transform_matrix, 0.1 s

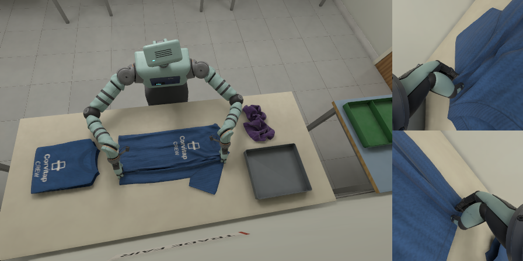R 666 -318 12, 0 0 -100, 100 0 0, 3, tips 14 35 101, 17 50 103, 3 52 103. L 667 286 12, 0 0 -100, -100 0 0, 0, tips 14 -38 100, 17 -51 104, 3 -51 104. Base. Camera 957 3 1202, -38 12 -92, 16 99 6
right matrix: 0.004 1.000 0.000 0.666 1.000 -0.004 -0.001 -0.318 -0.001 0.000 -1.000 0.012; gripper: 0.003; thumb: 0.014 0.035 0.101; index: 0.017 0.050 0.103; middle: 0.003 0.052 0.103
left matrix: -0.003 -1.000 0.005 0.667 -1.000 0.003 -0.002 0.286 0.002 -0.005 -1.000 0.012; gripper: 0.000; thumb: 0.014 -0.038 0.100; index: 0.017 -0.051 0.104; middle: 0.003 -0.051 0.104
base: 0.000 0.000 0.000

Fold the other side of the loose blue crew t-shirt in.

right matrix: 0.004 1.000 -0.002 0.664 1.000 -0.004 -0.001 -0.318 -0.001 -0.002 -1.000 0.011; gripper: 0.000; thumb: 0.017 0.058 0.089; index: 0.017 0.033 0.096; middle: 0.004 0.043 0.101
left matrix: -0.003 -1.000 0.001 0.664 -1.000 0.003 -0.001 0.287 0.001 -0.001 -1.000 0.010; thumb: 0.017 -0.057 0.091; index: 0.017 -0.032 0.096; middle: 0.004 -0.042 0.101
